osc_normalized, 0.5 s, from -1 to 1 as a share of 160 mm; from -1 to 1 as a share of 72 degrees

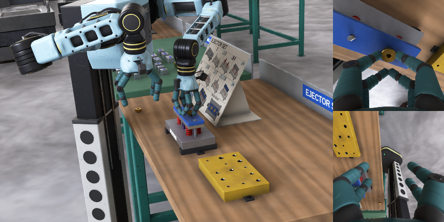R 244 -435 1117, -7 12 -99, -86 -52 0, 70, tips 19 -44 131, 19 43 131, -19 43 131, -19 -43 131. L 284 -100 948, -5 -6 -100, 80 -60 0, 21, tips 19 18 131, 19 -19 131, -19 -7 127, -19 7 126. Base. Camera 702 -1615 1521, -29 90 -34, 96 28 -8

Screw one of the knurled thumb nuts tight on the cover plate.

[0.000, 0.000, 0.000, 0.000, 0.000, 0.000, -0.27, 0.000, 0.000, 0.000, 0.000, 0.000, 0.000, 0.000, 0.000, 0.000, 0.000, 0.000, 0.000, -0.024, 0.110, -0.001, -0.005, 0.005, -0.809, 0.89, 0.000, 0.000, 0.000, 0.000, 0.000, 0.000, 0.000, 0.000, 0.000, 0.000, 0.000, 0.000, 0.000, 0.000, 0.000]
